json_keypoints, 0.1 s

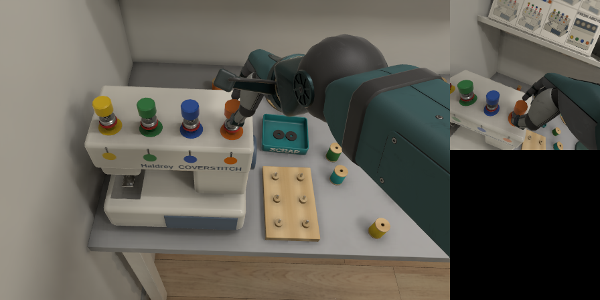R 547 -201 294, 32 22 -92, 61 -79 3, 25, tips 15 19 125, 15 74 126, 7 43 72. Base. Camera 317 71 687, 38 -43 -82, -71 -71 4
{"arm": {"points": [508.4, -226.9, 404.8, 533.6, -183.2, 293.6, 561.0, -218.6, 294.9], "thumb": [14.9, 18.9, 124.5], "index": [15.0, 74.4, 125.5], "middle": [6.6, 43.0, 72.0]}, "base": [0.0, 0.0, 0.000]}

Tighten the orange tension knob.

{"arm": {"points": [514.8, -227.3, 406.2, 533.3, -183.2, 293.8, 562.1, -218.2, 294.0], "thumb": [15.2, 18.9, 124.5], "index": [15.0, 75.1, 125.5], "middle": [6.6, 43.4, 73.9]}}
